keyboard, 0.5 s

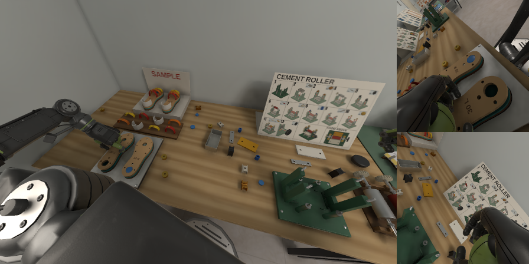R 473 282 163, 1 100 -1, -21 1 98, 10, tips 17 29 106, 17 65 108, 7 44 74, -10 40 66, -21 39 60. L -369 496 325, -3 100 0, -98 -3 21, 31, tips 16 -16 109, 17 -79 108, 7 -45 63, -10 -43 56, -22 -42 51. Base. Head 29 49. Camera 535, 0 75 66, 100 0 0

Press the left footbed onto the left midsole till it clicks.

L> f3 e1 x15 thumb -1 19 8 index -2 -18 8
